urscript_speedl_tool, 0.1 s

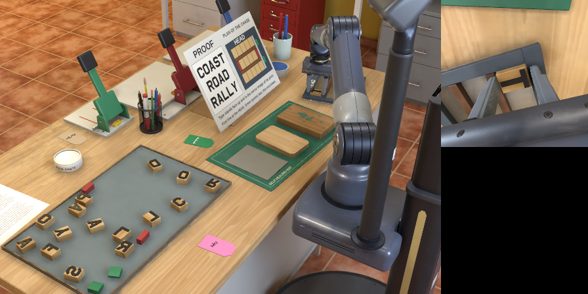R 357 1156 2035, 0 100 1, -94 0 34, 46. Base. Camera 1189, 0 57 82, 100 0 0

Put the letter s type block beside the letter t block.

speedl(in_tool([0.009, -0.004, -0.061, 0.00, 0.00, 0.00]), a=5)
rq_move(149)
set_base([0.000, 0.000, 0.00])
